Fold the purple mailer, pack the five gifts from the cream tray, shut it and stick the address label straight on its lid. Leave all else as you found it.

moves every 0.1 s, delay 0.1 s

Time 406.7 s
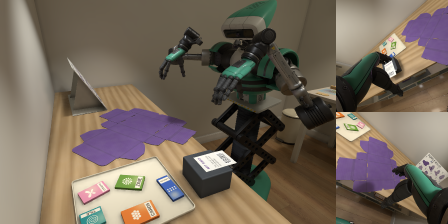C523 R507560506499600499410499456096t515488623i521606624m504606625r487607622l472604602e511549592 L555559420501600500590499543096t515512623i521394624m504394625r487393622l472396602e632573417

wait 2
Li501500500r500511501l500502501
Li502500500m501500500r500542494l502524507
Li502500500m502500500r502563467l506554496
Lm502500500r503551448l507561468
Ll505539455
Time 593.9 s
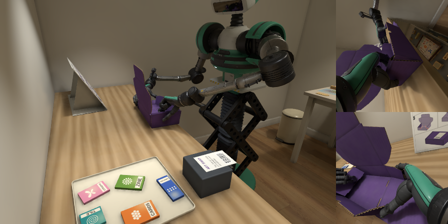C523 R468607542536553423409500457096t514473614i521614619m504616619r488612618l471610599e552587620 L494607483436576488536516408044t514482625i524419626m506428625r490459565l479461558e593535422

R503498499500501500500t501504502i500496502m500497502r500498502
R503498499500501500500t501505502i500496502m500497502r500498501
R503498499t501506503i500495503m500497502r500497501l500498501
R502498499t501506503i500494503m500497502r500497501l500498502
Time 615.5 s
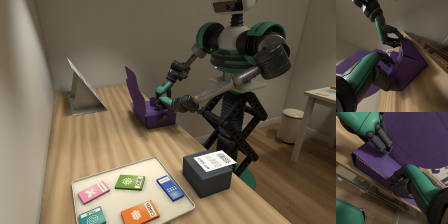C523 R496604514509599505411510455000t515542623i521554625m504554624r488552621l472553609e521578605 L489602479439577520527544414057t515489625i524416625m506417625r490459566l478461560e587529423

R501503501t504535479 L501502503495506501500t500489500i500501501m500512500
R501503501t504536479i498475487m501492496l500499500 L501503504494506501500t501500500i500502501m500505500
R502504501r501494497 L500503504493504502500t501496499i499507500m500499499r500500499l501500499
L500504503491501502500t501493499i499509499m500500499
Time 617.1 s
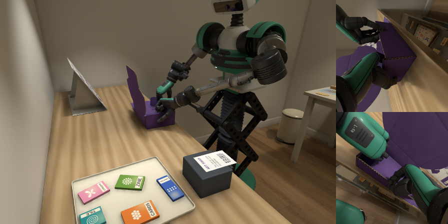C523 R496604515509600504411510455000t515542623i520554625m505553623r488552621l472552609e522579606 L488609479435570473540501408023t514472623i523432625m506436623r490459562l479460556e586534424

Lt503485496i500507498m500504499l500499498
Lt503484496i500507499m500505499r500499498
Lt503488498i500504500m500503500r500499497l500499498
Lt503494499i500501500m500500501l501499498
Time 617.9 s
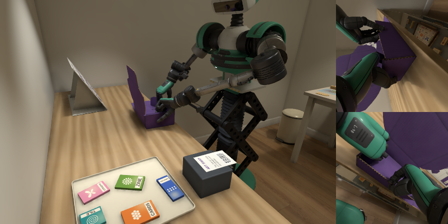C523 R496604515509600504411510455000t515542623i520554625m505553624r488551621l472552609e522579606 L488609479435570473540501408023t514473624i524433625m506436624r490457557l478458552e586534424

Li500499500r500501503l501501502
Lt501499500r500501503l501502503
Lt501499500r500501503l500501503
Lt501499500m500499500r500501503
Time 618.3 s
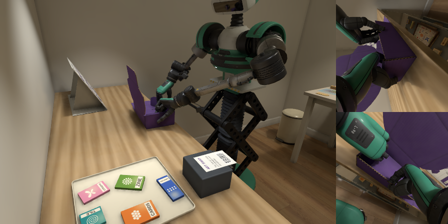C523 R496604515509600504411510455000t515542623i520554625m505553624r488551621l472552609e522579606 L488609479435571473540502408026t514474624i523432625m506435625r490459560l479460555e586534424

Ri499474486 Lt501499500i500500501l500500502
Lt501493498i500502500m500502499r500500502
L499501499t503479494i499509498m500509497r500499500l501500500
L498502499499501500500t504465487i498517495m499515494r500499498l501500498
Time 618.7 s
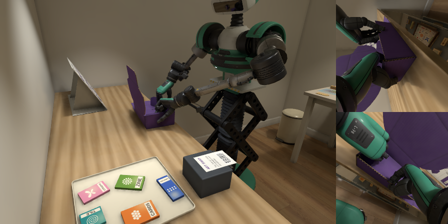C523 R496604515509600504411510455000t515542623i521554625m505553624r488551621l472552609e522579606 L488609479435571473540501408019t515471624i523435624m506439623r490458562l479460556e586534424

L498501499t504467486r500500497
L498501500500502500500t504465485i499512496m500510496r500499498l500500498
L499501501502503500500t504468485i499509497m500510496r500500498l500499498
L500501501503503501500t504468485i499509497m500511496r500500498l500499498
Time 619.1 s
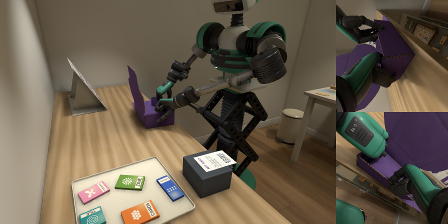C523 R496604515509600504411510455000t515542623i520554625m505553623r488551621l472552609e522579606 L488609478434571474538501407005t515464622i523443622m506444622r490457559l479460554e586533424

L500501500504504501500t504467484i499510497m499513495r500500498
L501500500504504501500t504466483i499511496m499514493r500500498l500499498
L501500500504504502500t505465482i498512495m498515492r500500498
Rt504535480m500494498r500497499 L501500500504505502500t505465481i497514494m498518491
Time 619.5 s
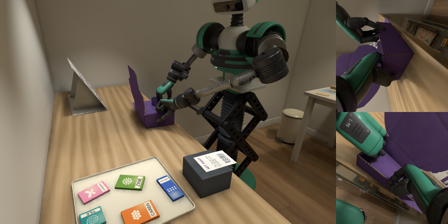C523 R496604515509600504411510455000t515542623i520554625m505553623r488551621l472552609e522579606 L488609477432570480533506406003t515462622i523444623m510444623r490457557l478459552e588533423

L502500500504505501500
L502499500504504501500m496518490r500500499
hold
L500499500
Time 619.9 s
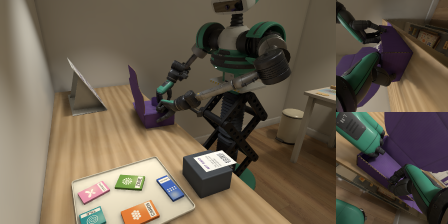C523 R496604515509600504411510455000t515541623i520554625m505553624r488551621l472552609e522579606 L488609477430570487528510405003t514462622i522444624m505444624r490456556l478458551e589534423

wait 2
L500501500t503476489i499510496m500513493
L500503500t501494498i500502499m500503498
L500505500t500501500i500499500m500499500
L500507500t500501500i500498500m499499500
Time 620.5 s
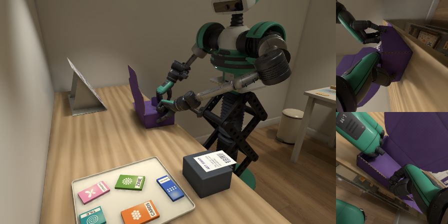C523 R496604515509600504411510455000t515541623i520554625m505553624r488551621l472552609e522579606 L488609477429570487528511405006t514464623i522443624m506443624r490457556l478458551e589534423

L500509500m500499500
L500510500r500500501
Lr500500501
Ri498473485r501496499 L501510499
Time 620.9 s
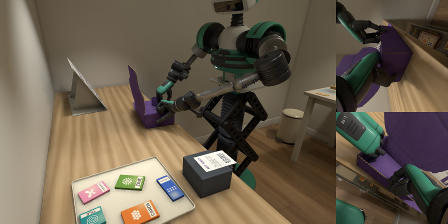C523 R496604515509600504411510455000t515542623i520554625m505553624r488551621l472552609e522579606 L488609477429570488528511405009t514466623i522441624m506441624r490456555l478458551e589535423

Lt501499500i501497501m501500500r500503510l501503508
Lt502495499i501500500m500502499r500503508l501502507
Lt502490497i500503499m500504498r500502505l501501503
Lt502490497m500505498r500499499l501499498
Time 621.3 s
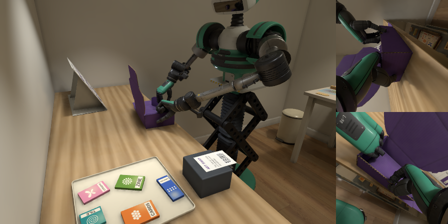C523 R496604515508600505411510455000t515541623i521554625m505553624r488551622l472552609e522579606 L488609477429569488528512405009t515464623i523439625m506440625r490460560l479461557e590535423

Lt502488496i499505498m500507497
Lt503476489i499510496m499512494l500500498
L500509500t505465481i498516494m499517491r499499500l500500498
L500508500t506464481i498516494m499517491r499499499l500500498
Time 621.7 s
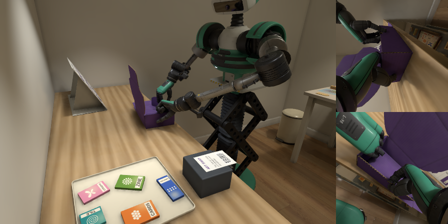C523 R496604515508600504411510455000t515541623i521554625m505553624r488551621l472552609e522579606 L488609477429569488528511405004t515463622i523444623m507444623r490457558l479460554e589535423

L500508500m498516491l500499498
Lt506464480m496515492r500500499
Ll500499499
L500509500l500499499
L500510500
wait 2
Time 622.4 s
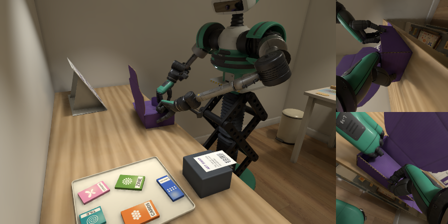C523 R496604515508600505411510455000t516541623i521554625m505553624r488551622l472552609e522579606 L488609477429569487528511405003t515462623i524444623m509444623r490456557l478458551e589535423

hold
Rt501519492i499486493m500497498r500498499 L500509500
R500503499t500501500i500499500m500499500r500499500
R500501499t500499500i500501500m500501500r500501500l500501500 L500508500
R500498499t500499499i499502500m500502500r500502500l500502500 L500507500
R499491499t500499499i499502500m500503500r500503500l500503500
R498483500t500499500i500503500m500503500r500504500l500504500
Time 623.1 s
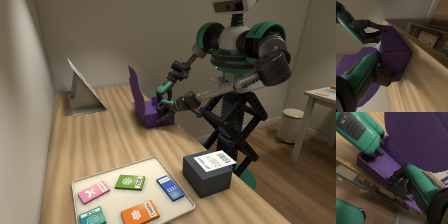C523 R497603515509599505411510455003t516538624i522556625m505555624r488552621l472554609e521578605 L488609477429570487528511405003t515462623i524444623m509444623r490456557l478458551e589535423

R496476503498500499500t500492500i500508500m500509501r500511500l499511500 L500506500
R491474508496500498500t500484500i500513500m500514501r500516500l499515500
R482480519493500497500t500481500i500517500m499515501r500519500l500516500
R474488530489500495500t499481500i500518500m499517500r500519500l501518500
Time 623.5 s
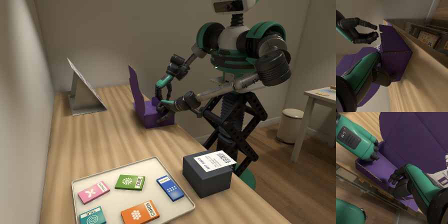C523 R494593517511599500411510455024t516527624i521566625m505566625r488565622l471566609e520576609 L488609477429570487528511405003t515462622i524444623m509444623r490456557l478458551e589535423

R469495537486500494500t499483500i500518500m499518500r500514501l499520500
R466498539485500494500t500483500i500518500m500520500r500519500l500519498
R465500537484501494500t500482500i499518500m500520500r500518500l501516496
R465503535484501494500t500483500i499516500m500519500r500520499l502513494
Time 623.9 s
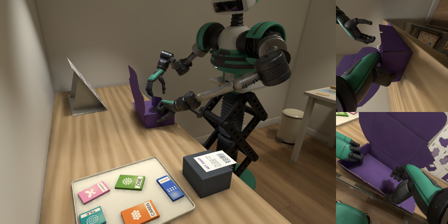C523 R479591534520595477412507452075t515502624i521593626m504592625r488591622l471593608e527570630 L488609477429570487528511405003t515462622i524444623m509444623r490456557l478458551e589535423

R466505533484501494500t500488500m500512500l501510495
R466507532484501494500i500505499l500506497
R466510530483501493500l500502499
R467514527483501493500
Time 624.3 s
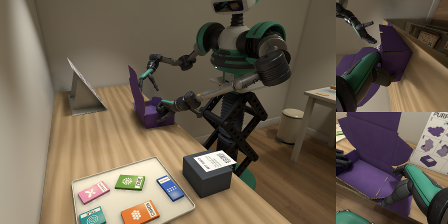C523 R467593546527587458412504452096t515490624i521603625m504604625r488604621l472603603e534567638 L488609477429570487528511405003t515462622i524444623m509444623r490456557l478458551e589535423

R470524519483501494500
R474532511485500495500
R485524504491500496500
R495509500
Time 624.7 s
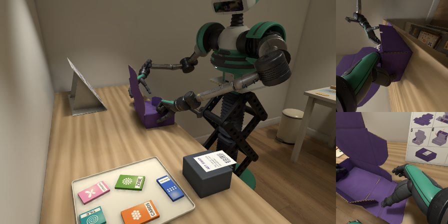C523 R456602552534571439413500451096t515490624i521603625m504604625r488604621l472602603e535573632 L488609477429570487528511405003t515462622i524444623m509444623r490456557l478458551e589535423

hold
hold
hold
R499501500t500499500i501501500r500492501l500499501
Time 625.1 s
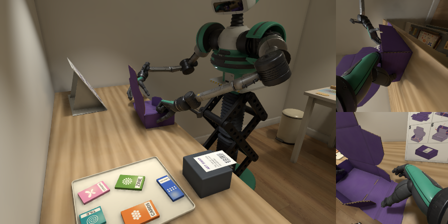C523 R455603552534571438412500452096t515490624i521603625m504604625r488604621l472602603e535573632 L488609477429570487528511405003t515462622i524444623m509444623r490456557l478458551e589535423

Rt500498500i502502500m501501500r500464495l500484505
Ri503502500m502502500r501440469l505451498
Rt500498500m502502500r502448451l507439472
Rr502474456l505458454
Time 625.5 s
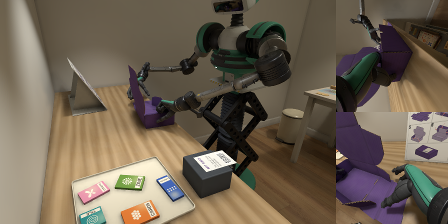C523 R455603552534571438412500452096t515488623i524605624m506606625r489541583l478543590e535573632 L488609477429570487528511405003t515462622i524444623m509444623r490456557l478458551e589535423

Rr501495477l501485462
Rl500501482
Rr500500495l501501493
R502503495500499500500r500501496
